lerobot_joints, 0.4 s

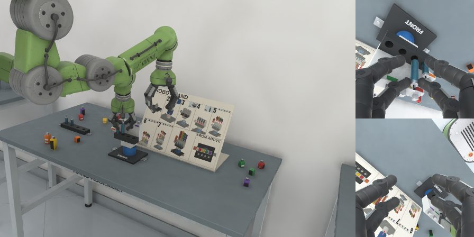R joints 11 -8 88 33 119 148 -31, 517 -285 1050, 0 0 -100, -76 65 0, 48, tips 19 -32 146, 18 32 147, -18 32 147, -18 -32 146. L joints -43 17 34 51 18 -118 28, 527 -96 923, 30 22 -93, -61 79 -1, 26, tips 18 21 147, 18 -21 147, -18 -12 148, -18 12 148. Torso joints 790. Base. Camera -448 -895 1442, 82 45 -35, 51 -86 9
{"right_j1.pos": 11.2, "right_j2.pos": -8.4, "right_j3.pos": 88.4, "right_j4.pos": 33.2, "right_j5.pos": 119.5, "right_j6.pos": 148.5, "right_j7.pos": -31.4, "right_grip.pos": 38, "right_thumb_x.pos": 18.8, "right_thumb_y.pos": -31.9, "right_thumb_z.pos": 146.3, "right_index_x.pos": 18.4, "right_index_y.pos": 32.0, "right_index_z.pos": 146.9, "right_middle_x.pos": -18.4, "right_middle_y.pos": 31.9, "right_middle_z.pos": 146.7, "right_ring_x.pos": -18.4, "right_ring_y.pos": -31.5, "right_ring_z.pos": 146.4, "left_j1.pos": -43.4, "left_j2.pos": 16.7, "left_j3.pos": 33.6, "left_j4.pos": 50.5, "left_j5.pos": 17.9, "left_j6.pos": -118.3, "left_j7.pos": 27.9, "left_grip.pos": 21, "left_thumb_x.pos": 18.4, "left_thumb_y.pos": 21.1, "left_thumb_z.pos": 146.8, "left_index_x.pos": 18.4, "left_index_y.pos": -21.2, "left_index_z.pos": 146.7, "left_middle_x.pos": -18.4, "left_middle_y.pos": -12.3, "left_middle_z.pos": 147.5, "left_ring_x.pos": -18.4, "left_ring_y.pos": 12.0, "left_ring_z.pos": 147.5, "t1.pos": 790.3, "forward.pos": 0.0, "left.pos": 0.0, "turn_left.pos": 0.0}

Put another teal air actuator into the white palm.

{"right_j1.pos": 11.2, "right_j2.pos": -8.4, "right_j3.pos": 88.4, "right_j4.pos": 33.2, "right_j5.pos": 119.5, "right_j6.pos": 148.5, "right_j7.pos": -31.4, "right_grip.pos": 38, "right_thumb_x.pos": 18.0, "right_thumb_y.pos": -31.4, "right_thumb_z.pos": 146.8, "right_index_x.pos": 18.4, "right_index_y.pos": 32.0, "right_index_z.pos": 147.0, "right_middle_x.pos": -18.4, "right_middle_y.pos": 31.8, "right_middle_z.pos": 146.8, "right_ring_x.pos": -18.4, "right_ring_y.pos": -30.9, "right_ring_z.pos": 146.2, "left_j1.pos": -43.6, "left_j2.pos": 16.6, "left_j3.pos": 32.6, "left_j4.pos": 50.7, "left_j5.pos": 16.3, "left_j6.pos": -116.2, "left_j7.pos": 26.9, "left_grip.pos": 21, "left_thumb_x.pos": 18.4, "left_thumb_y.pos": 20.9, "left_thumb_z.pos": 146.8, "left_index_x.pos": 18.4, "left_index_y.pos": -21.2, "left_index_z.pos": 146.7, "left_middle_x.pos": -18.4, "left_middle_y.pos": 3.8, "left_middle_z.pos": 141.0, "left_ring_x.pos": -18.4, "left_ring_y.pos": -4.3, "left_ring_z.pos": 140.9, "t1.pos": 790.3, "forward.pos": 0.1, "left.pos": 0.1, "turn_left.pos": 0.0}
